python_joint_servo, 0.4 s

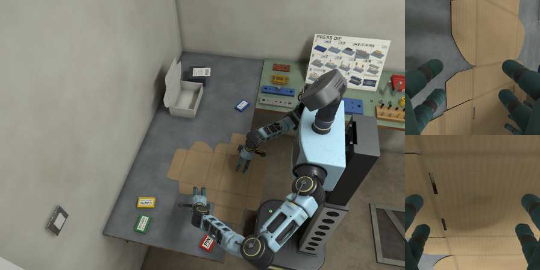R joints 2 21 -43 125 7 -102 -42, 347 -93 47, 24 0 -97, 0 100 0, 100, tips 19 -58 131, 19 58 131, -19 58 131, -19 -58 131. L joints 62 60 -91 91 126 -33 95, 517 175 87, 28 -70 -66, 1 -68 73, 60, tips 19 38 131, 19 -38 131, -19 -38 131, -19 38 131. Torso joints 753. Base. Camera 249 813 1462, 19 -58 -79, -97 -24 -6
right.servo_j([0.037, 0.368, -0.751, 2.178, 0.121, -1.774, -0.731])
right.gripper.move(0.100)
right.move_thumb(0.019, -0.058, 0.131)
right.move_index(0.019, 0.058, 0.131)
right.move_middle(-0.019, 0.058, 0.131)
right.move_ring(-0.019, -0.058, 0.131)
left.servo_j([1.086, 1.048, -1.586, 1.584, 2.201, -0.577, 1.661])
left.gripper.move(0.060)
left.move_thumb(0.019, 0.038, 0.131)
left.move_index(0.019, -0.038, 0.131)
left.move_middle(-0.019, -0.038, 0.131)
left.move_ring(-0.019, 0.038, 0.131)
torso.move(0.753)
base.move(0.000, 0.000, 0.000)

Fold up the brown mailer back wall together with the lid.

right.servo_j([0.019, 0.335, -0.820, 2.131, 0.059, -1.730, -0.688])
right.gripper.move(0.101)
left.servo_j([0.726, 0.956, -1.234, 1.353, 2.668, -0.748, 1.146])
left.move_middle(-0.019, -0.039, 0.131)
left.move_ring(-0.019, 0.039, 0.131)
